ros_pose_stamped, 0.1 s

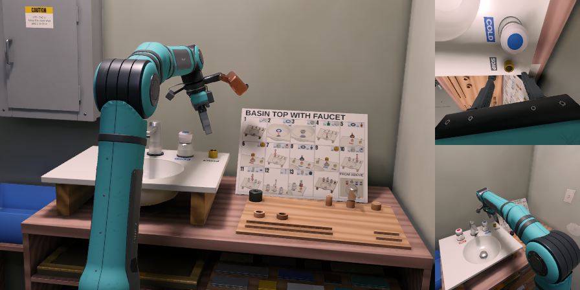R 754 -194 1036, 3 -29 -96, 99 12 0, 58. Base. Camera -841 -192 1328, 98 -2 -21, -2 -100 3
pose: {position: {x: 0.7537, y: -0.1939, z: 1.0363}, orientation: {x: 0.655, y: 0.741, z: -0.099, w: 0.110}}
gripper: {position: 0.0584}
base: {forward: 0.0000, left: 0.0000, turn_left: 0.000}

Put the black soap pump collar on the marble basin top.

pose: {position: {x: 0.7242, y: -0.2493, z: 1.0103}, orientation: {x: 0.609, y: 0.787, z: -0.059, w: 0.077}}
